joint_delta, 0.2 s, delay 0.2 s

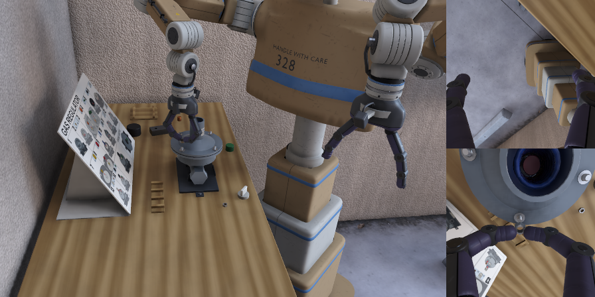R joints 108 32 -116 117 -68 5 72, 345 -233 151, 1 1 -100, -19 98 1, 7, tips 0 -13 130, 0 11 130. L joints 137 31 -127 99 -75 36 -120, 398 294 321, 0 0 -100, 0 -100 0, 126, tips 0 75 146, 0 -74 147. Torso joints 548. Base. Camera 1083 472 714, -69 -52 -49, -62 78 5

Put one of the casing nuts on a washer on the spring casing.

R492509497516509468505493t500505497i500493496 B500500500
